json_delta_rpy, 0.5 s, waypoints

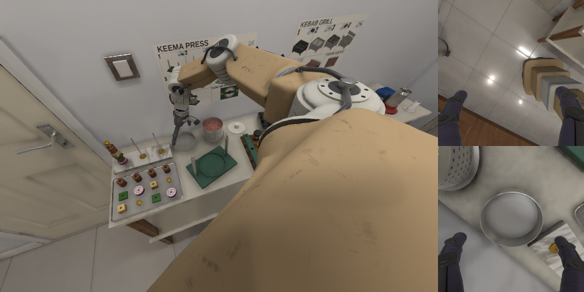R 513 -407 81, 19 4 -98, -18 98 1, 126, tips 0 -74 146, 0 74 147. L 346 417 345, 0 0 -100, 0 -100 0, 126, tips 0 75 146, 0 -74 147. Base. Head -56 52. Camera 59 -63 660, 34 -51 -79, -83 -56 0

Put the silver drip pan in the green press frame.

{"right": {"position": {"x": 1.9, "y": 0.8, "z": -13.2}, "rotation": {"roll": -0.1, "pitch": -0.4, "yaw": 0.3}, "thumb": {"thumb_x": 0.0, "thumb_y": 0.1, "thumb_z": 0.0}, "index": {"index_x": 0.0, "index_y": -0.1, "index_z": 0.0}}, "left": {"position": {"x": -0.5, "y": 0.5, "z": -0.1}}, "base": {"forward": 0.1, "left": 0.2, "turn_left": 0.0}}
